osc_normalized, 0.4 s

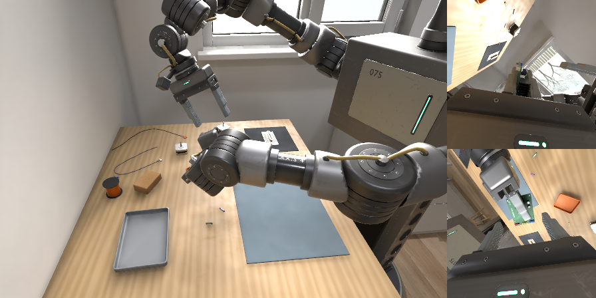R 540 -207 1044, -32 37 -87, 62 -62 -49, 82. L 514 -193 974, -54 -80 -24, 25 -43 87, 17. Base. Camera 785 348 1367, -37 -73 -57, -89 45 0

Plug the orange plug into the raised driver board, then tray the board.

[0.000, 0.000, 0.000, 0.000, 0.000, 0.000, -0.49, 0.000, -0.003, 0.000, 0.003, 0.003, -0.005, 1.00, 0.359, -0.014, -0.124]
